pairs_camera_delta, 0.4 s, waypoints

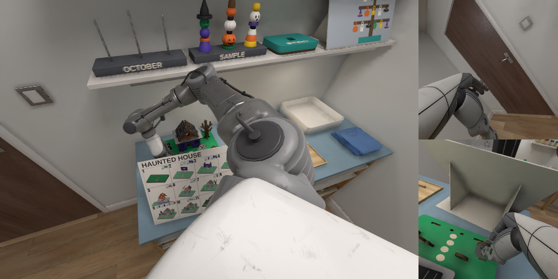R -204 76 829, 25 40 88, 29 84 -46, 0, tips 17 43 134, 18 59 135, 7 49 68, -11 46 60. L -584 456 294, -40 42 81, 75 66 2, 104, tips 9 10 133, 25 -112 135, 6 -113 135, -11 -113 131. Base. Head -58 47. Camera 1571, 0 -68 -73

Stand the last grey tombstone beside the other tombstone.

R: position x=-9 y=+20 z=+21 rotation rx=+0.8 ry=-0.8 rz=+0.2 thumb thumb_x=+3 thumb_y=+29 thumb_z=-15 index index_x=+5 index_y=-31 index_z=-16 middle middle_x=+0 middle_y=-1 middle_z=+1 ring ring_x=+0 ring_y=+0 ring_z=+0 | L: position x=+1 y=+1 z=+0 | base forward=+0 left=+0 turn_left=+0.0
